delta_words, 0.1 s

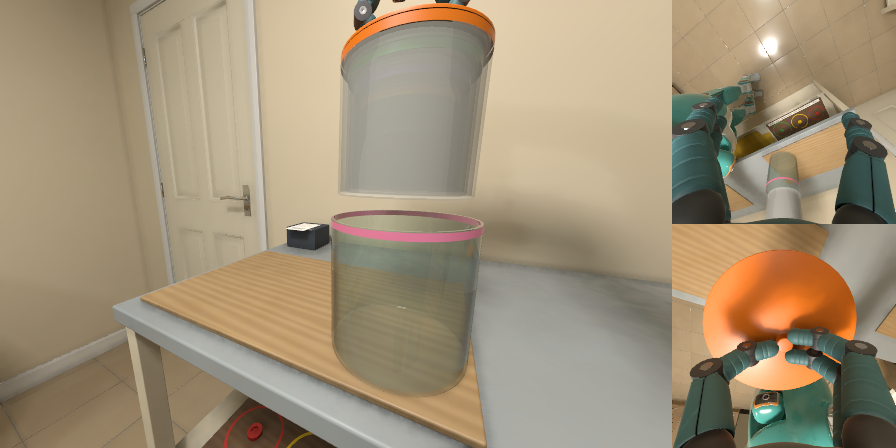R 86 -146 287, 7 100 -1, 100 -7 -6, 7, tips 0 -14 131, 12 12 133, -12 8 132. L -380 -184 -18, 0 100 0, -51 0 86, 126, tips 0 75 145, 12 -74 147, -12 -74 147. Base. Head -35 10. Camera 1086, 0 18 98, 100 0 0

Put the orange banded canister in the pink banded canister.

R left 3 down 4 near 5 tipright 1 close 7t500519486i500479483m500485490 L near 1 B500500500
